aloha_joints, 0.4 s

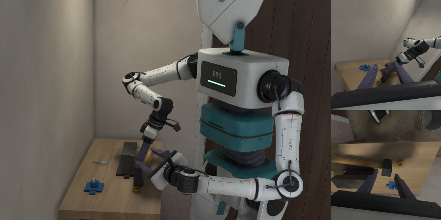R joints 61 49 -92 136 -135 101 -51, 334 -224 848, 25 -24 -94, 67 74 -1, 64. L joints 20 29 -35 94 -62 59 -47, 415 -25 952, -1 -100 -7, -81 -3 59, 60. Torso joints 395. Base. Camera 1114 1181 1533, -52 -81 -28, -85 53 4
[0.344, 0.510, -0.607, 1.640, -1.086, 1.034, -0.819, 0.47, 1.067, 0.851, -1.600, 2.372, -2.362, 1.760, -0.886, 0.50, 0.395, 0.000, 0.000, 0.000]

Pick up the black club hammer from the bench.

[0.328, 0.464, -0.677, 1.612, -1.065, 0.966, -0.605, 0.47, 1.062, 0.856, -1.602, 2.373, -2.370, 1.752, -0.887, 0.50, 0.395, 0.000, 0.000, 0.000]
